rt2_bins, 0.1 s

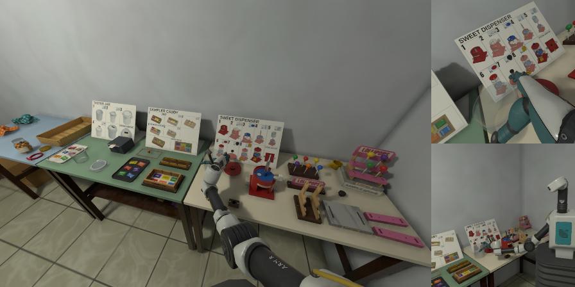R 732 -198 86, 84 22 -50, 25 -97 0, 96, tips 15 -36 106, 21 130 107, 4 130 108, -13 131 104, -30 123 86. Base. Camera 91 -27 681, 78 -22 -59, -27 -96 1

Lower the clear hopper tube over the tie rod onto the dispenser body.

0 128 128 128 128 128 128 0 128 128 128 128 128 128 128 128 128 128 128 128 128 128 128 128 128 128
